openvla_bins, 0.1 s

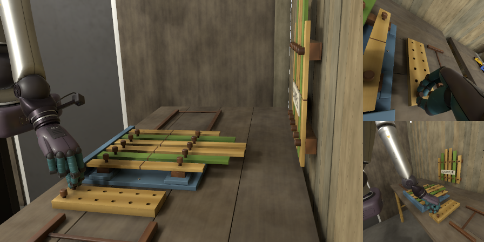R -256 139 783, 5 97 25, 70 15 -70, 8, tips 16 36 124, 24 59 125, 7 57 125, -10 40 63, -21 39 57. Base. Camera 362, -5 -96 -26

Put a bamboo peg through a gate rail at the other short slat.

128 126 127 128 128 128 0 128 128 128 127 127 128 128 128 128 128 128 127 128 128 128 128 128 128
